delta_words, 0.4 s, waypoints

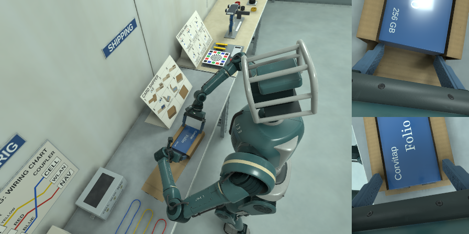R -37 1107 801, -30 82 -49, -85 0 52, 110. L -131 1144 647, 30 82 49, 85 0 -52, 90. Base. Camera 1168, -10 77 63, 99 12 0

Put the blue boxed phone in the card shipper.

R down 9 away 1 tipaway 0 open 1 L left 48 up 8 near 72 tipnear 6 cw 1 tipleft 5 open 4 B500500500
